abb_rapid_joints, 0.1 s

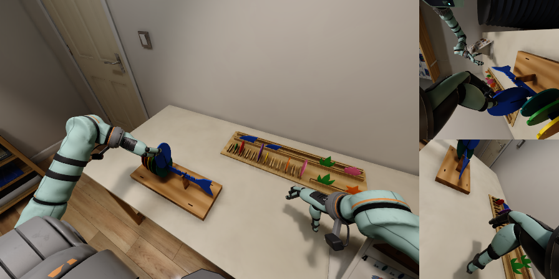R joints 54 49 -55 122 72 -77 50, 421 -60 913, 0 0 -100, 64 77 0, 81, tips 13 -11 103, 18 88 105, 3 89 106. L joints -9 48 40 117 135 -103 -68, 355 417 995, 67 -7 -74, 4 100 -5, 1, tips 12 -33 105, 17 -46 106, 3 -46 106. Torso joints 261. Base. Head 30 37. Camera 123 45 1394, 62 40 -67, 50 -87 -5
T_ROB_R: MoveAbsJ [53.8,48.9,-55.1,122.0,72.0,-76.7,50.1], vmax, fine, tool0;
T_ROB_R: g_MoveTo 80.6;
T_ROB_R: Set_thumb [12.7,-10.7,103.2];
T_ROB_R: Set_index [17.9,88.1,104.6];
T_ROB_R: Set_middle [3.0,89.1,105.7];
T_ROB_L: MoveAbsJ [-8.8,48.0,39.8,116.8,134.7,-103.4,-67.6], vmax, fine, tool0;
T_ROB_L: g_MoveTo 0.7;
T_ROB_L: Set_thumb [12.4,-33.1,104.6];
T_ROB_L: Set_index [17.3,-46.5,105.6];
T_ROB_L: Set_middle [2.9,-46.4,105.6];
Set_torso [260.7];
Set_base [0.0,0.0,0.0];
Set_head [30.0,37.1];

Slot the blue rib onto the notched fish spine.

T_ROB_R: Set_thumb [12.6,-10.6,102.7];
T_ROB_R: Set_index [17.9,89.1,104.5];
T_ROB_R: Set_middle [3.1,88.5,105.6];
T_ROB_L: MoveAbsJ [-8.1,47.8,39.0,114.5,136.8,-104.9,-70.6], vmax, fine, tool0;
T_ROB_L: g_MoveTo 0.1;
T_ROB_L: Set_thumb [13.5,-38.4,103.3];
T_ROB_L: Set_index [17.7,-43.5,104.8];
T_ROB_L: Set_middle [3.1,-44.2,104.9];
Set_base [-0.1,0.1,0.0];
